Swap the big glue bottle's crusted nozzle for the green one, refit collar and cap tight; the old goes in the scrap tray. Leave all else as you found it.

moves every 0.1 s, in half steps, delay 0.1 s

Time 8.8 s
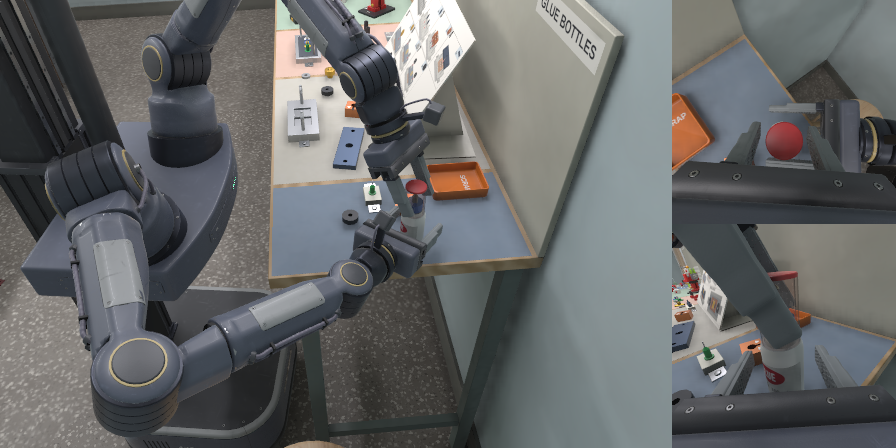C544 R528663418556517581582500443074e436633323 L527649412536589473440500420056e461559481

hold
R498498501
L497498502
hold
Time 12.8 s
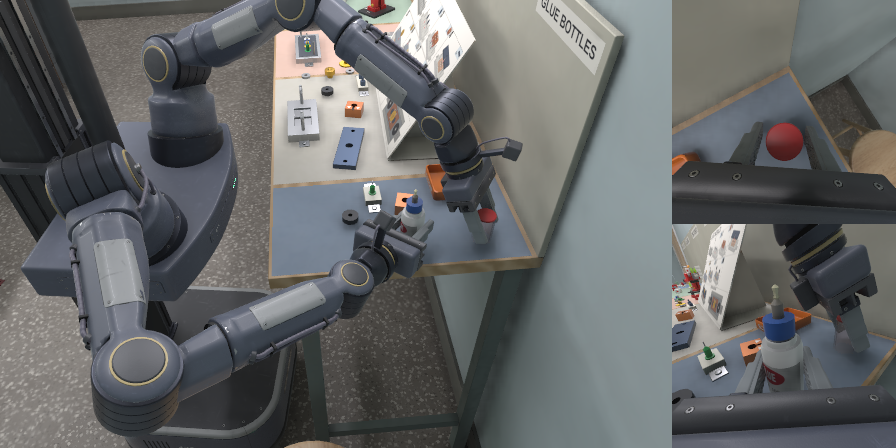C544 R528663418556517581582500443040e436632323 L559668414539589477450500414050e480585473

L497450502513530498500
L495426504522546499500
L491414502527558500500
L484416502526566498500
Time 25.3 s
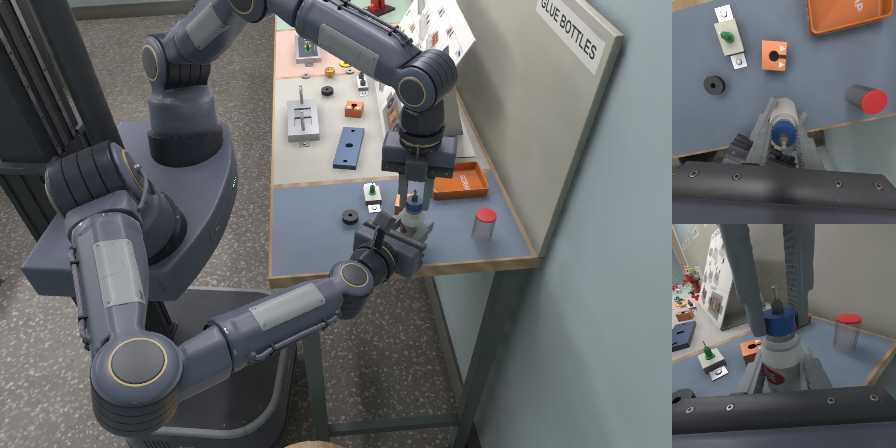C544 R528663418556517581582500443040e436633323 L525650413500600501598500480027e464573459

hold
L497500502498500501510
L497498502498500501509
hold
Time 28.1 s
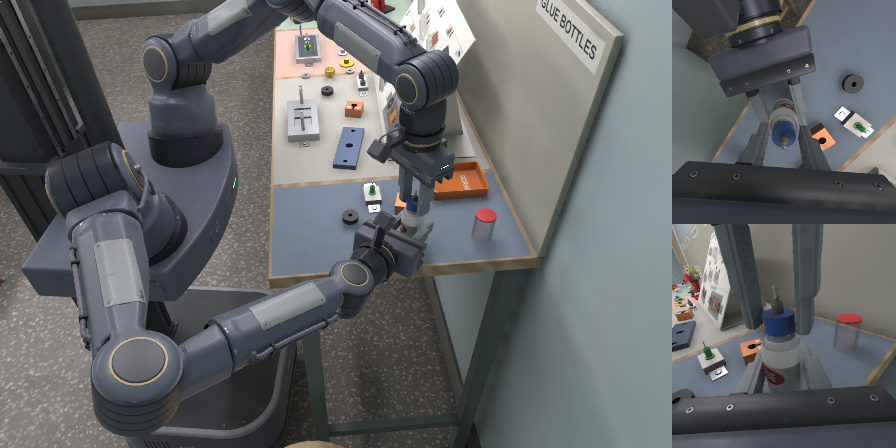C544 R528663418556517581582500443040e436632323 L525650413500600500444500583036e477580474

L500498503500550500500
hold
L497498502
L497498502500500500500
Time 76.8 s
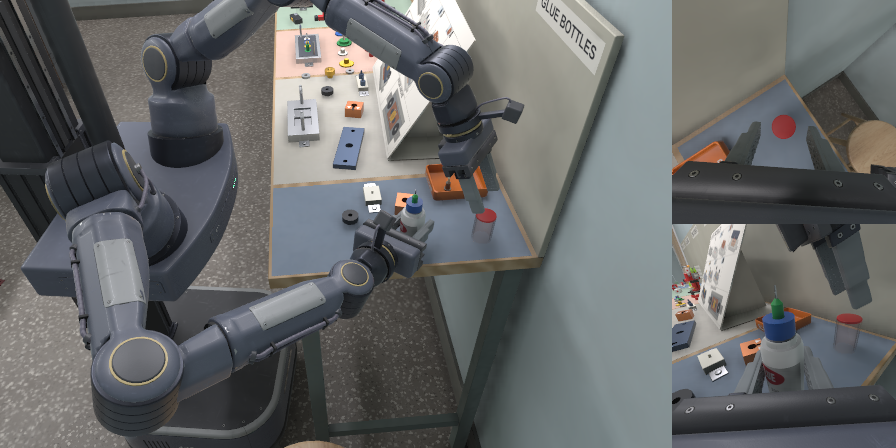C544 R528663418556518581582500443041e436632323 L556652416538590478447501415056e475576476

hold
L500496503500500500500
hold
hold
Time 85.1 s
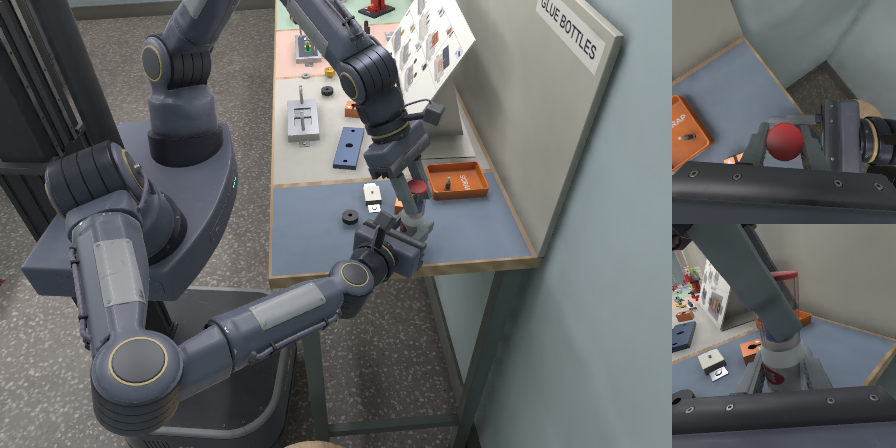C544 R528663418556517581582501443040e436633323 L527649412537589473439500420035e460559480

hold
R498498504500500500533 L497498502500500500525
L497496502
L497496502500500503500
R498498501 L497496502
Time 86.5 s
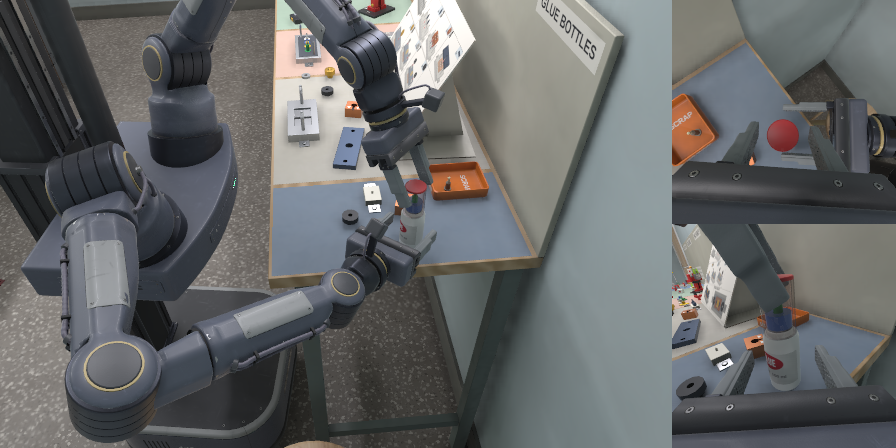C544 R525662413556517581582500443074e430631321 L525643412535589473439500420060e459557483

R449444428 L481404514
R457434442 L484414515
R470442460 L487434512
R481460474 L490458507
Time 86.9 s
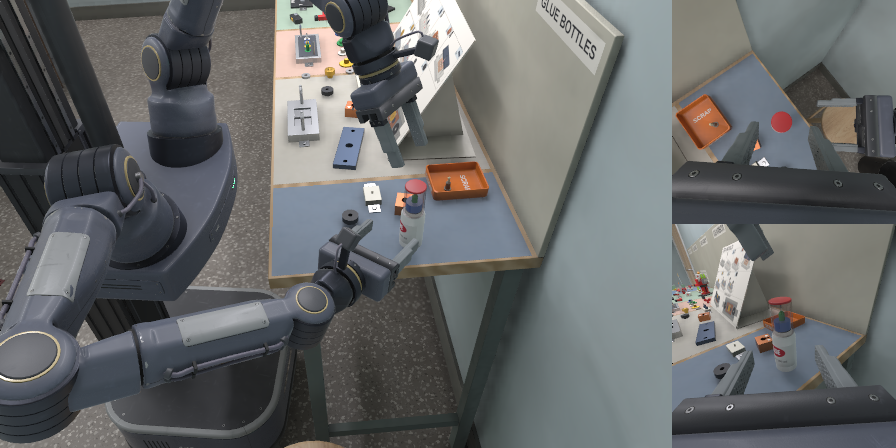C544 R514650397556517581582500443074e415620316 L521623415535589473439500420060e452551489

R490480490500500500500 L495478504
hold
hold
hold
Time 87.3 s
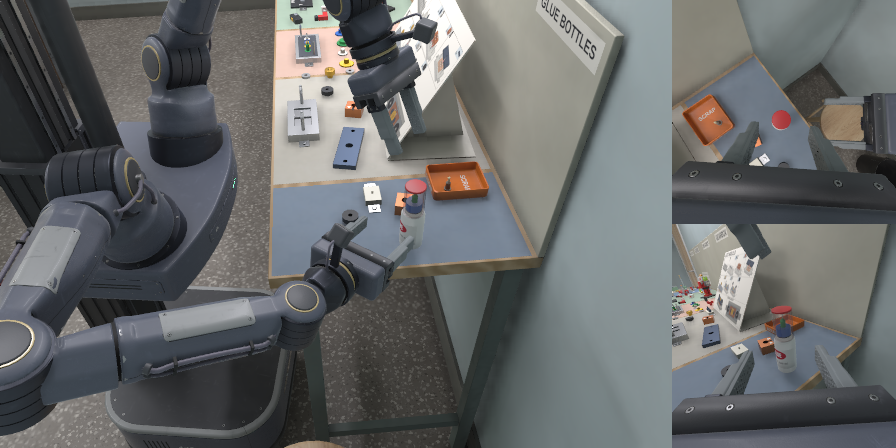C544 R512647395556518581582500443074e410615316 L521619416535590473439499420060e450550490

hold
hold
hold
R498498501
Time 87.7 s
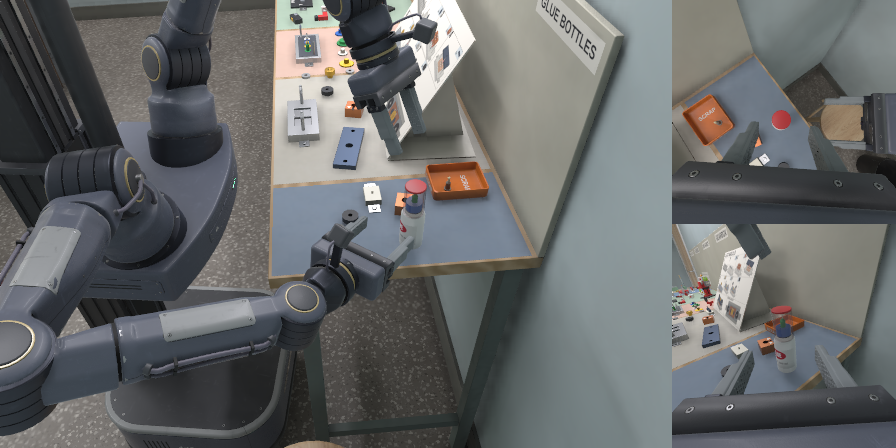C544 R512647395556517581582500443074e410615316 L521619416535590473439500420060e450550490

hold
hold
hold
hold
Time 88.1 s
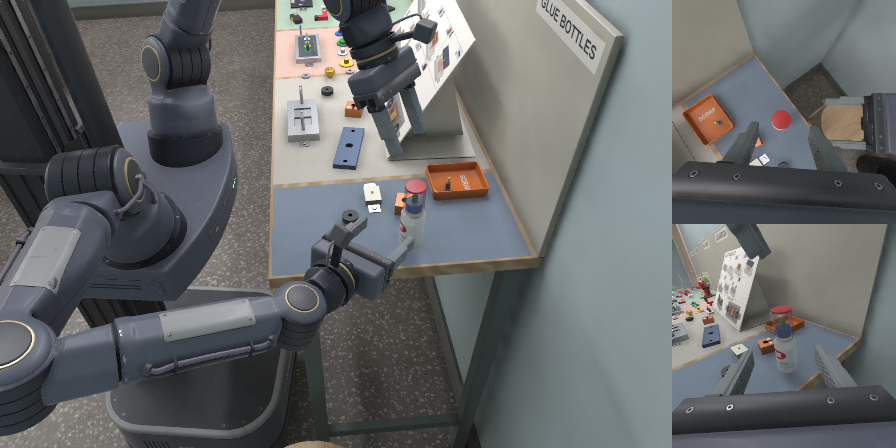C544 R512647395556517581582500443074e410615316 L521619416535590473439500420060e450550490

done
